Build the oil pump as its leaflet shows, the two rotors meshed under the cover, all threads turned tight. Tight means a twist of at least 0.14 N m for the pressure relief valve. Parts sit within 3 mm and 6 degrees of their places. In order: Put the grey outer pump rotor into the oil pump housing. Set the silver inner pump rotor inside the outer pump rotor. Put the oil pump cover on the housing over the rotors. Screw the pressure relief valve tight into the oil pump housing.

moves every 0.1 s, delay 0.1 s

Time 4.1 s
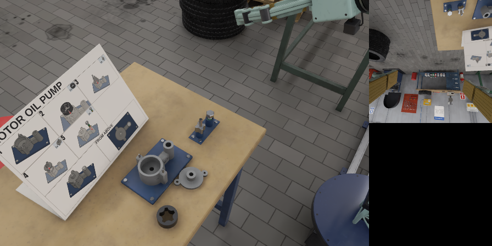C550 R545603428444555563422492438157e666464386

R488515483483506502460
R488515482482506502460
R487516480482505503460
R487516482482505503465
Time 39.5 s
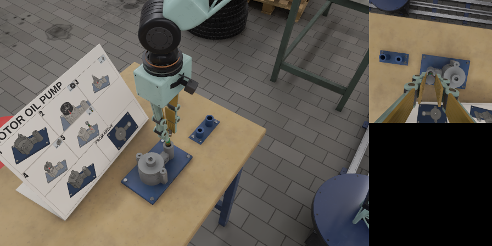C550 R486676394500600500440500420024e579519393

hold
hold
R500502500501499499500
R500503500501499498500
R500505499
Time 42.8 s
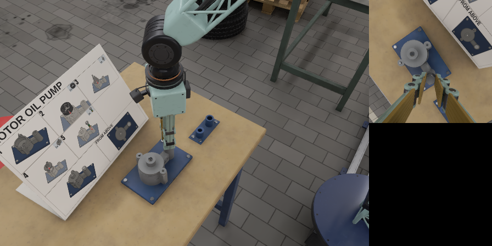C550 R486687394499600498487502599024e575524394

R501502500500539500500
R501502500500540500500
R501502500500540500500
R501502500500539500500
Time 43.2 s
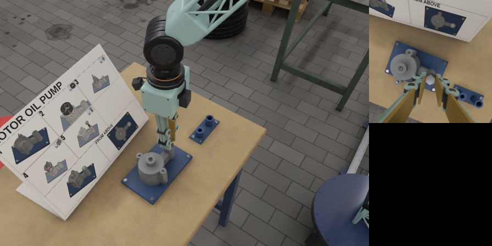C550 R486687394498600499545502589024e575524393

R501502500500539500500
R501502500500539500500
R501502500500540500500
R501501500500539500500
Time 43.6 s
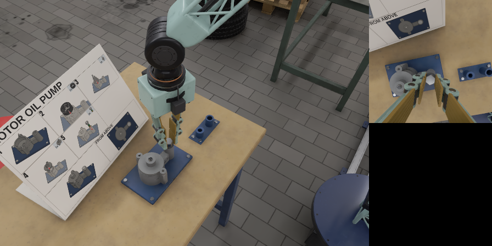C550 R486687394498600500587502549024e575524393

R501501500500539500500
R501501500500539500500
R501501500500540500500
R501501500500539500500
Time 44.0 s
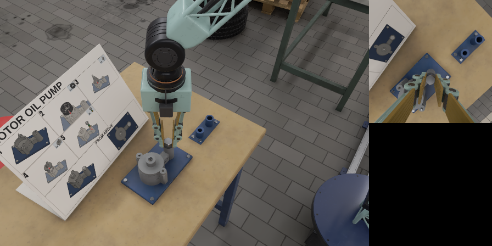C550 R486687394498600501600502492024e575524392

R501501500500539500500
R501501500500539500500
R501501500500539500500
R501501500500540500500
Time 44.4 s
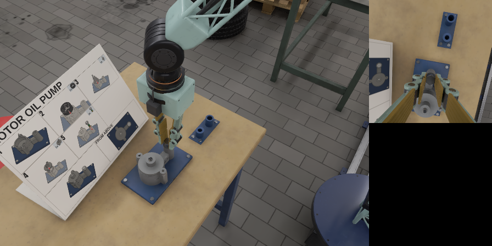C550 R486687394499600502578502438024e575524392

R501500500500540500500
R500500500500540500500
R500500500500530500500
R501500500500514500500
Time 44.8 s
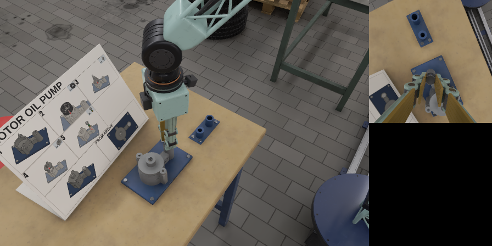C550 R486687394500600502530502405024e575525392

hold
hold
R501500500500499500513
hold
hold
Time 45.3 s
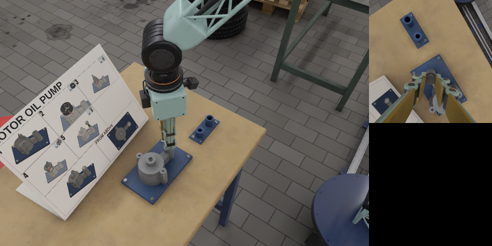C550 R486687394500600502524502403024e575525392

R500500500
R499500500500496500500
R499500500500482500500
R500500500500467500500
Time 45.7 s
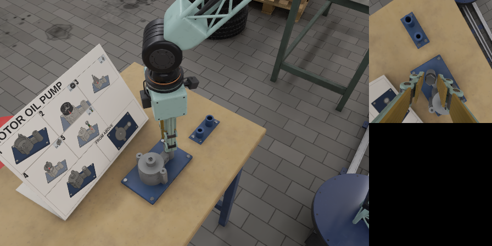C550 R486687394500600502527502404037e575525392

R500500499500460500500
R500500499500460500500
R500500500500461500500
R500500501500461501500
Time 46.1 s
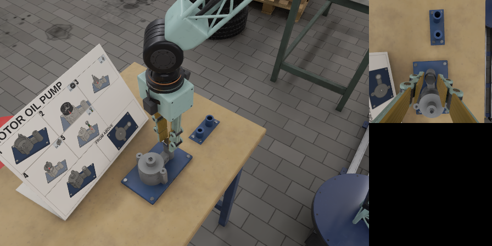C550 R486687393499600502573502432037e575524392

R500500500500461501500
R500500500500461500500
R500500500500461500500
R500500500500461500500
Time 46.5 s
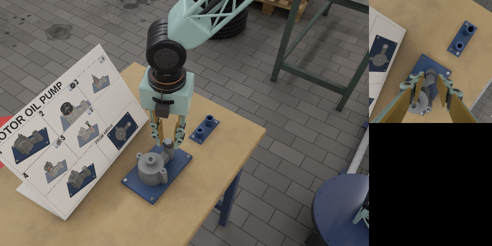C550 R486687393498600501599503485037e576523392

R500499500500461500500
R500500500500462500500
R500500500500462500500
R500500500500461501500
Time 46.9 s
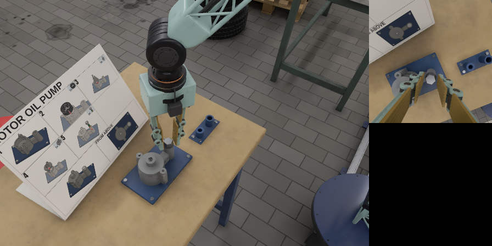C550 R486687393497600500590502543037e576523393

R500500501500461501500
R500500501500462500500
R499500500500461500500
R500500499500461500500
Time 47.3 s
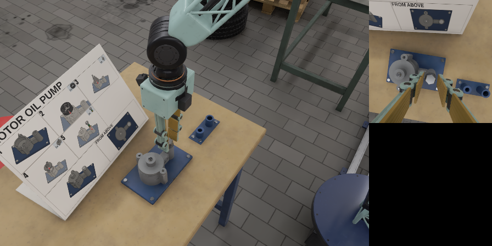C550 R486687394497600498551503586037e576523394

R501500500500461500500
R500500500500461500500
R500500500501461501500
R500500500501461501500
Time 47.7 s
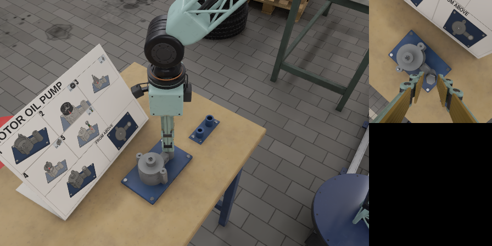C550 R486687394498600497493503600037e575524394

R500500500500460500500
R500501500500460500500
R500501500501460500500
R500500500501460501500
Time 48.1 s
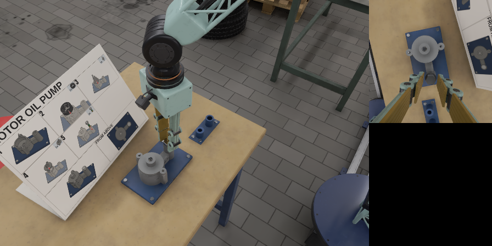C550 R486687394499600497437502578037e575524394

R500500500500460500500
R501499500500460500500
R500500500501459501500
R500500500501459501500
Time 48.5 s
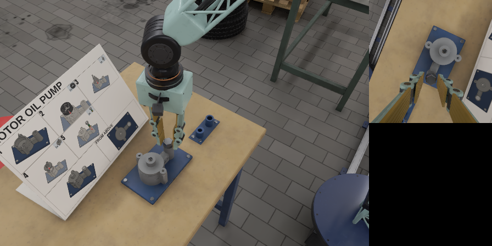C550 R486687394501600498404501527037e575525394

R500500500501459500500
R500500500501459500500
R500500500501458501500
R500500500501459501500
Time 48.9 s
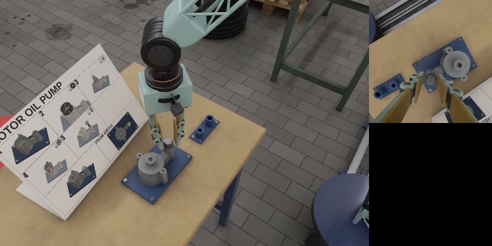C550 R486687393501600499406500465037e574525393

R500500500500473500500
R500500500500490500500
hold
hold
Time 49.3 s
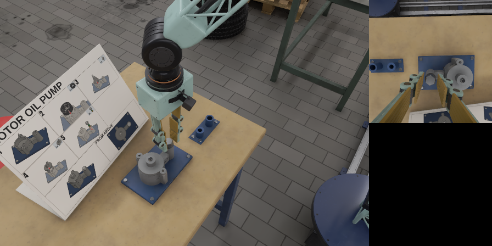C550 R486687394500600500428500430037e575524393

R500500500500500500463
hold
hold
hold
